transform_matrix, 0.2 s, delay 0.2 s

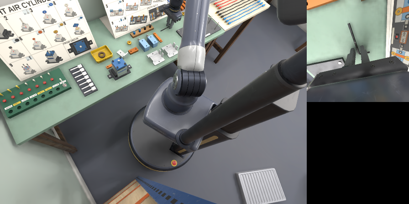R 358 -477 812, 1 0 -100, 94 -33 1, 18. Base. Camera 75 399 1608, 10 -40 -91, -85 -51 13
matrix: 0.331 0.944 0.006 0.358 0.944 -0.331 -0.003 -0.477 0.000 0.007 -1.000 0.812; gripper: 0.018
base: 0.000 0.000 0.000

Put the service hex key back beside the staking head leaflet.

matrix: 0.331 0.943 0.006 0.358 0.943 -0.331 -0.002 -0.476 0.000 0.007 -1.000 0.815
